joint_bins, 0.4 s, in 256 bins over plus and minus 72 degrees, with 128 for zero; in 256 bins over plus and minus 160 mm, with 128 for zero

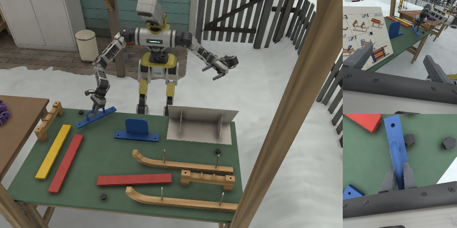R joints 60 33 -52 70 -147 89 68, 617 -328 99, 34 -33 -88, -70 -72 0, 15. L joints -21 41 59 108 124 -90 122, 316 404 265, 59 -78 -19, -80 -60 -3, 110. Torso joints 331. Base. Camera 1825 290 1318, -72 -6 -69, -11 99 2

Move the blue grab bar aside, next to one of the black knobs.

134 133 117 124 134 135 156 2 128 128 128 128 128 128 128 255 127 128 128 128
